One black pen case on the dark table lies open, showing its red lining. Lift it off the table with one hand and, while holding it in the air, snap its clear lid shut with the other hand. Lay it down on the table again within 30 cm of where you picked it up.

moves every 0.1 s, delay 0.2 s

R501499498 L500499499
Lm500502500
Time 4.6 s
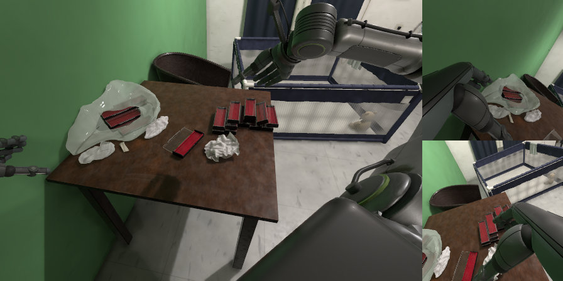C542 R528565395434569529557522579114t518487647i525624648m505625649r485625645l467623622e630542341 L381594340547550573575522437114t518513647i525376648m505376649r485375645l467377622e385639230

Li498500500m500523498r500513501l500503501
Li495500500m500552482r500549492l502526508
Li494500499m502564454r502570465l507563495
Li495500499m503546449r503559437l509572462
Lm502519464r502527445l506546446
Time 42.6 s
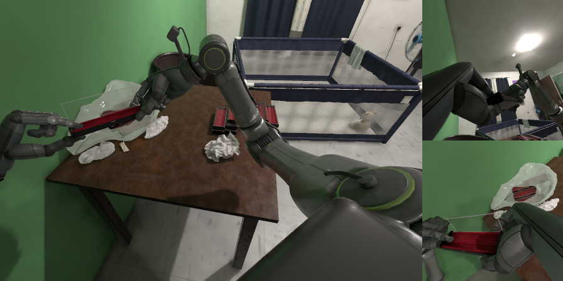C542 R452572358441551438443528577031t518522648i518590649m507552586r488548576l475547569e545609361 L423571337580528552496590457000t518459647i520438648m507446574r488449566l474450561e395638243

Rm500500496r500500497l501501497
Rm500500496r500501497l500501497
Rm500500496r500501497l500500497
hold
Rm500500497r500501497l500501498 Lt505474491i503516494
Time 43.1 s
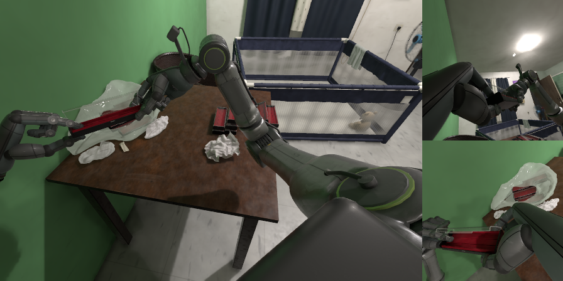C542 R452572358441551438443528577030t518523648i519590649m507552580r488549571l475548564e545609361 L423571337580528552496590457000t518459647i520438648m507446574r488449566l474450561e395638243

Lt502491497i501506498
Rm500501497r500501498l500501499 Lt500501500i499500500
Li499500500
Rm500501499r499502498l500501499 Li500499500
Lt500499499i500499499
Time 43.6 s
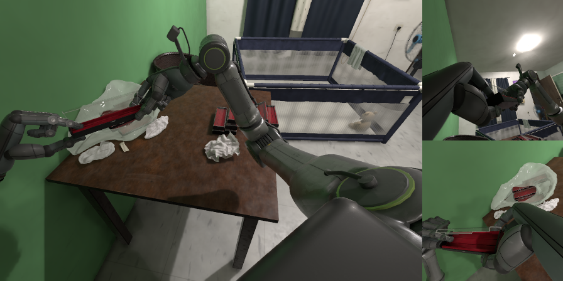C542 R452572358441551438443528577031t518523648i519590649m507553575r488550568l474549561e545609361 L423571337580528552496590457003t518462648i520437649m507446574r488449566l474450561e395638243

Lt501501499i500497499
Lt500505500i498490500m500502503r500502503l501502502
Lt500509500i498484500m500501505r500501504l500501504
Lt500510500i499484501m500501509r501504506l501503504
Lt500510500i500487501m500500508r500501507l501501506
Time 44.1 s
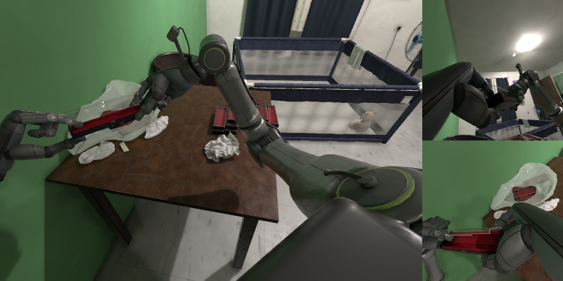C542 R452572358441551438443528577031t518523648i519590649m507553575r488551566l474550560e545609361 L423571337580528552496590457011t518467648i518427648m507448577r488450569l474452563e395638243

Lt500510501i500489501r500500505
Lt500510501i500490501m500500503r500499504l500500504
Lt500510500i500489500m500500503l500500502
Lt500506500i500490500m500500503r500500502l500500502
Rt504532492 Lt500502500i500492500r500501502
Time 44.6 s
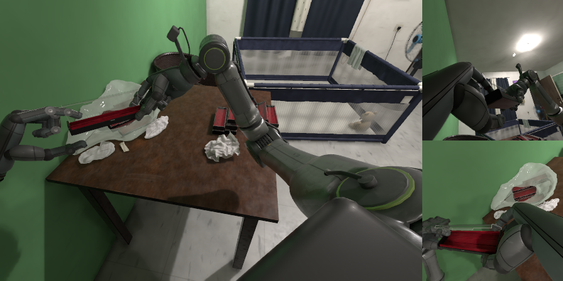C542 R452572358441551438443528577031t518523648i519590649m507553575r488551566l474550560e545609361 L423571337580528552496590457036t518482648i518408650m507448586r488451577l474453569e395638243

Li499495500
hold
L499499498i499500499
L495501494
L490503491501500500500i500502500
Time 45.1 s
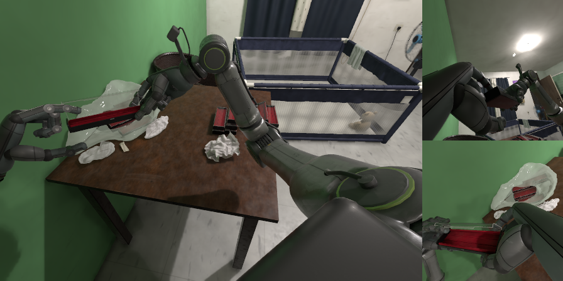C542 R452572358441551438443528577031t519523648i519590649m507553575r488551566l474550560e545609361 L423571337580528552496590457042t518484648i517401649m507448588r488452579l474453571e395638243

L481506488503499498500
L474508489506497496500i501502500
L469509496508496494500
L468510506510495492500
L474510517512495491500
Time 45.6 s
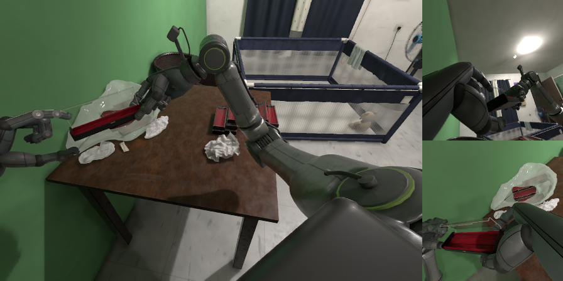C542 R452572358441551438443528577031t519523648i519590649m507553575r488551566l474550560e545609361 L416573335580524555499592461041t518484648i518404649m507448588r488452579l474453571e391639237

R500499499 L482511525512495491500i500501501
L497508528510496493500
L511505527
L522501517
L528498505
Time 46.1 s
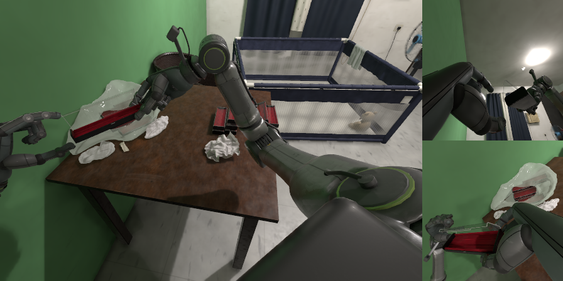C542 R449570365441551437442528577031t519523648i519590649m507553575r488551566l474550560e542607369 L408573350578508562511596474040t518484648i518405650m507448588r488452579l474453571e395638246

L529495491
L527493479
L524491472
L522490469
L519489472
